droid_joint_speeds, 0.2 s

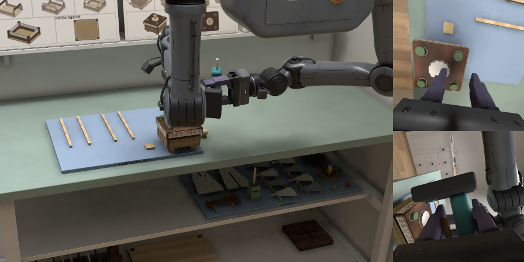R joints -5 20 -33 98 -55 12 87, 275 84 979, 0 100 -7, -9 7 99, 52. L joints -9 1 -14 112 -6 -101 -72, 376 152 911, 4 -1 -100, 100 -2 4, 45. Torso joints 644. Base. Camera -1166 676 1630, 83 -33 -44, -35 -94 4

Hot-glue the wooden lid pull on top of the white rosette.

[-0.22, 0.53, 0.35, 0.28, -0.09, 0.34, -0.08, 0.46, 0.24, -0.07, -0.54, -0.37, 0.03, 0.10, 0.46, 0.52, 0.000, 0.000, 0.000, 0.00]
